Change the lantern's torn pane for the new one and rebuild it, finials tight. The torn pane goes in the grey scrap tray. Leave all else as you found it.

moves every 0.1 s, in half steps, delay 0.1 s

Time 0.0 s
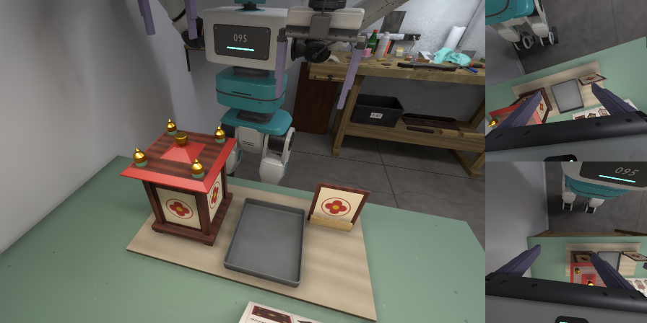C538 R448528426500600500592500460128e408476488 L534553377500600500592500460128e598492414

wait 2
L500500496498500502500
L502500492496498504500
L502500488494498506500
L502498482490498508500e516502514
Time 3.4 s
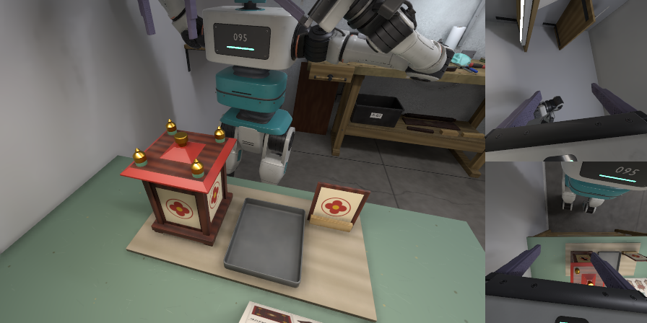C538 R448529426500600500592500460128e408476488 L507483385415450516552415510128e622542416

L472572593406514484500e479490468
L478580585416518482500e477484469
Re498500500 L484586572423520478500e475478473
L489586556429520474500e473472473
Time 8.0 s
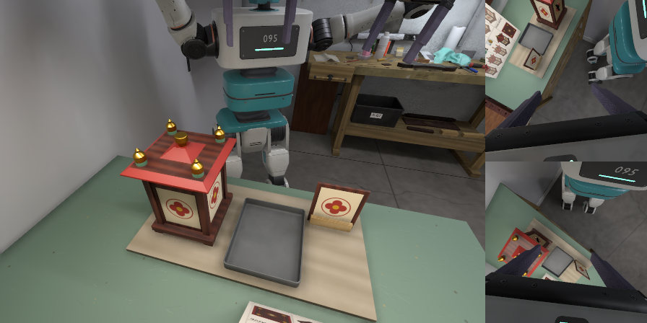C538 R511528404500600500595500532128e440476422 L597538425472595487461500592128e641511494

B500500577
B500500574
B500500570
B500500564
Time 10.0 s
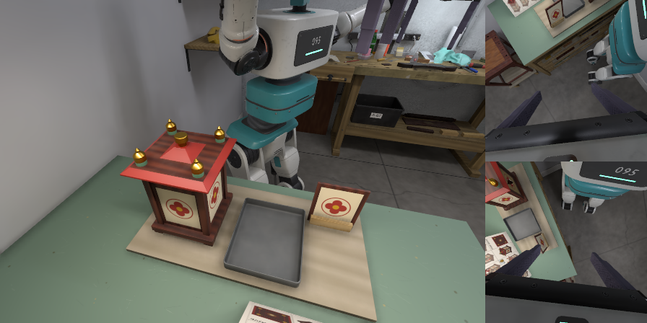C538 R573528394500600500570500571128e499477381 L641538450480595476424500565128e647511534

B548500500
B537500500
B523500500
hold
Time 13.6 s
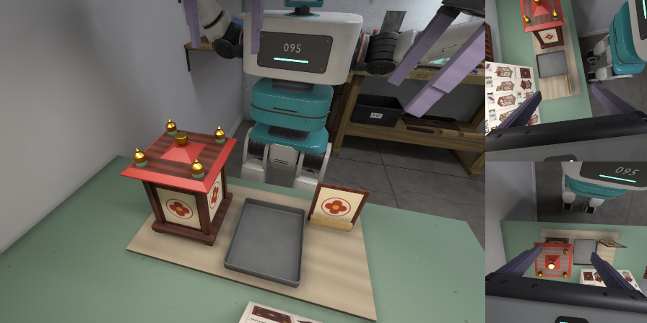C538 R487528388500600500594500465128e443477448 L566538350470595509528500596128e644511374

hold
E497500
E479499
E449498
E417497
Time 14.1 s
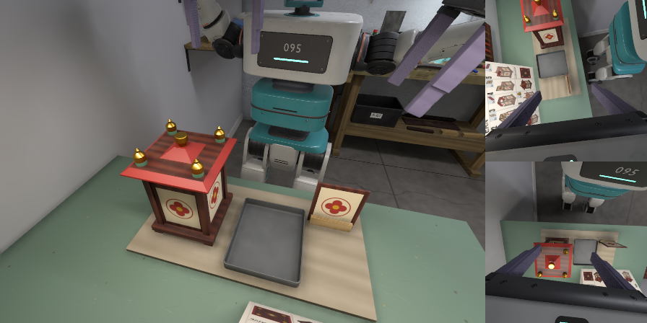C538 R487528388500600500594500465128e443477448 L566538350470595509528500596128e644511374

E398497
E399497
E421498
hold
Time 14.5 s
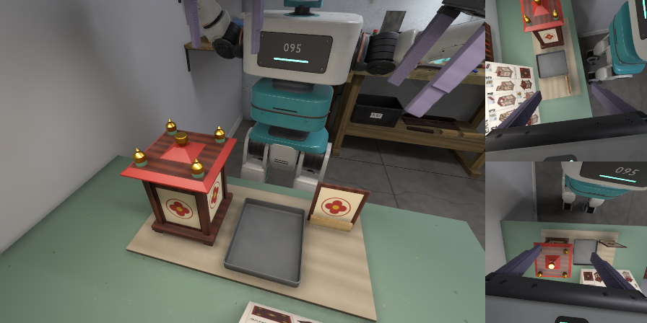C538 R487528388500600500594500465128e443477448 L566538350470595509528500596128e644511374

hold
hold
hold
hold
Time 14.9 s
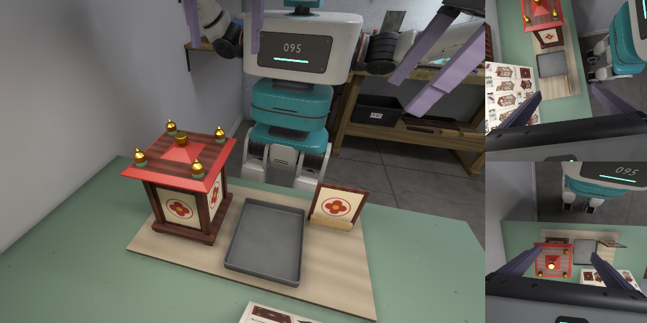C538 R487528388500600500594500465128e443477448 L566538350470595509528500596128e644511374

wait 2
R497502499500512500460
R492506498500530500460
R486514497500556500460
R481518495500582500460
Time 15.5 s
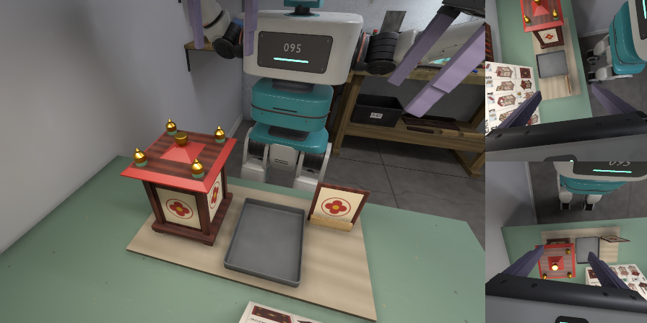C538 R485529388500600500587500450102e443476448 L566538350470595509528500596128e644511374

R476522496500600500460e490502511
R474524495500608500460e480512505
R473526493500612500460e479512504
R473524493498612501464e480512502
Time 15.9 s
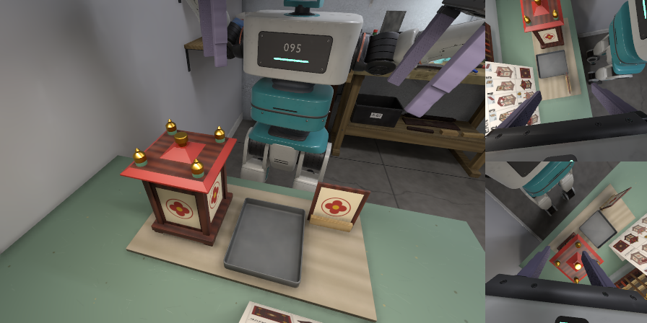C538 R480534387500600500529500404069e442477450 L566538350470595509528500596128e644511374

R474524495498612501500e478516502
R474524495499614498500e477518500
R474526495500614500500e482514501
R471526494500612500500e485512502
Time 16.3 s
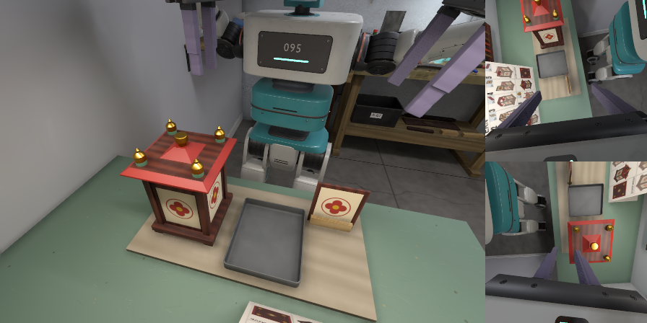C538 R474541386500600500438500422044e436481450 L566538350470595509528500596128e644511374

R473524493500612500500e482514501
R474524495500614500500e479518501
R474526495498614501500e482514501
R474524495498614501500e485514502
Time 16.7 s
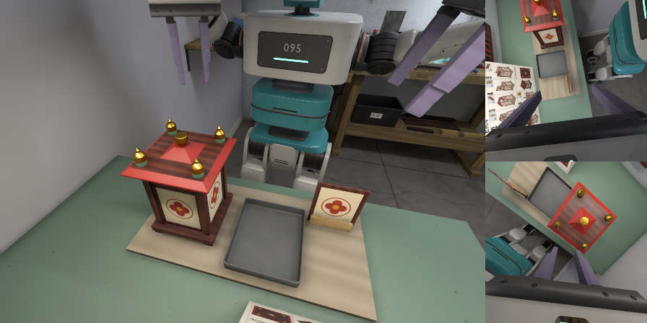C538 R468546384500600500400500495044e432484451 L566538350470595509528500596128e644511374

R474524495500614500500e487512501
R473526493500612500500e488512503
R473524493500612500500e485514502
R474524495500614500500e483518499
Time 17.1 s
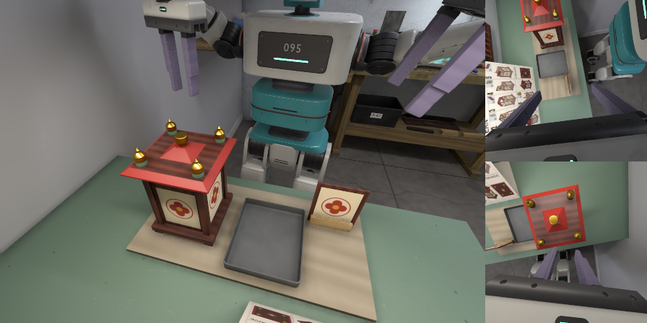C538 R462551383500600500424500565044e430486451 L566538350470595509528500596128e644511374

R474526495500614500500e484516500
R474526495500612500500e484518500
R474524495500612500500e486518499
R474524495500612500500e489514502
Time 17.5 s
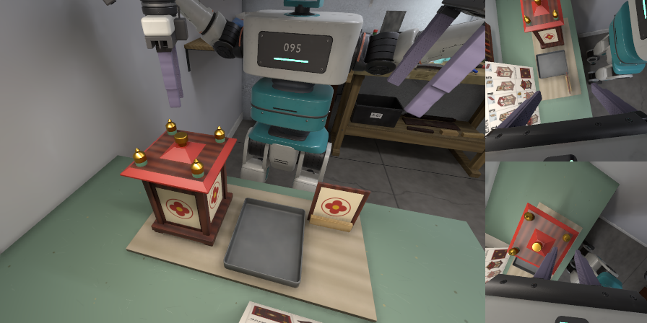C538 R456557382500600500509500600044e426491451 L566538350470595509528500596128e644511374

R474522495498604501500e495504503
R478520495500592500500e502496503
R486514497500564500500
R492508498500538500500
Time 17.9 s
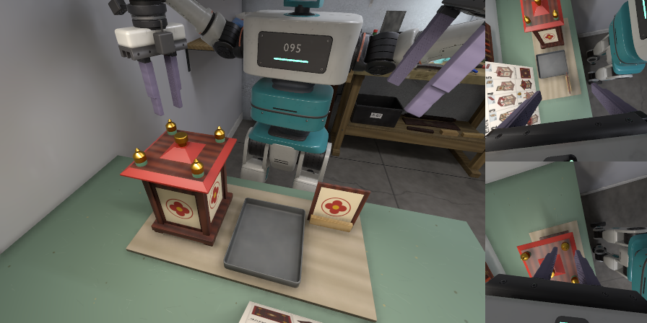C538 R451561381500600500569500573044e426491452 L566538350470595509528500596128e644511374

R496502500500518500500
R497502499500508500500
hold
hold
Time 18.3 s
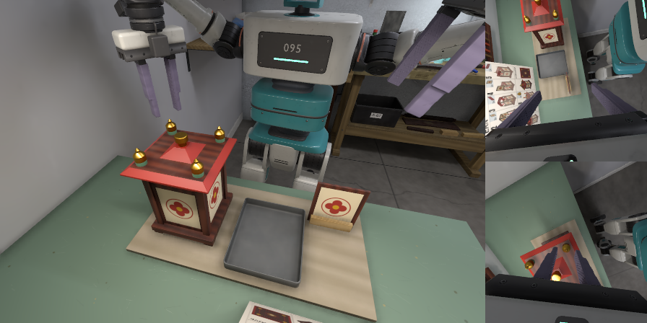C538 R451562381500600500575500566044e426491452 L566538350470595509528500596128e644511374

hold
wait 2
R501510502500502500500
R501524502500504500492
R500538500
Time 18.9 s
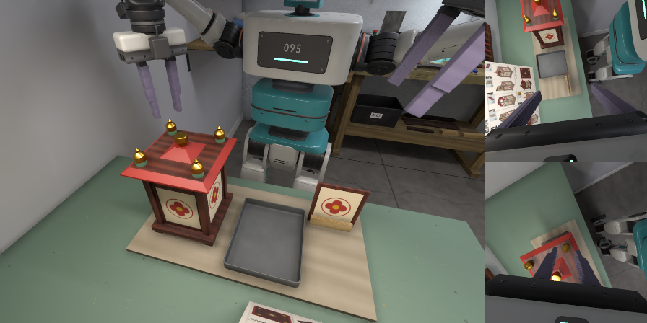C538 R451564381500600500576500565044e426491452 L566538350470595509528500596128e644511374

R502546499
R500542500
R500528500
R500512500
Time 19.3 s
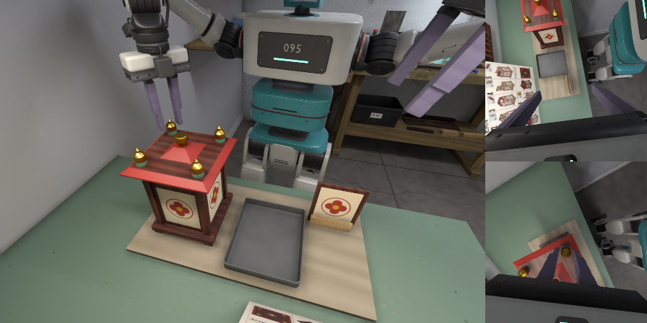C538 R451572381500600500576500565036e424493450 L566538350470595509528500596128e644511374

hold
hold
R500500500500500500479
hold
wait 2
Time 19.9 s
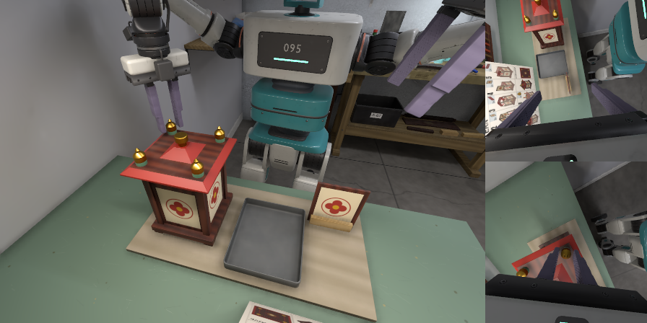C538 R451573381500600500576500565034e424494450 L566538350470595509528500596128e644511374

hold
hold
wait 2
R500500500500450500500
R500500500500402500500e478532495
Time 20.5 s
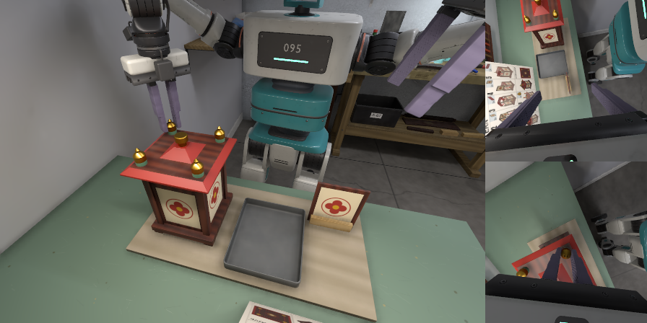C538 R451573381500600500573500568025e423495450 L566538350470595509528500596128e644511374

R500500500500384500500
R500500500500382500500
R500500500500382500500
R500500500500382500500
